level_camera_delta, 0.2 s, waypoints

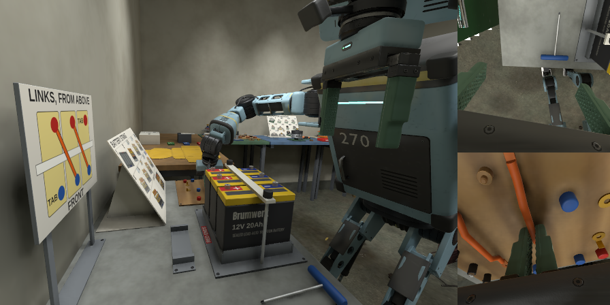R -81 330 932, -8 93 35, -97 0 -23, 7. L 169 19 292, 1 100 0, -11 0 99, 110. Base. Camera 352, 1 19 98, 100 -5 0

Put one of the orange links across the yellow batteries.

R501486498500501500493 L500500500 B500500500
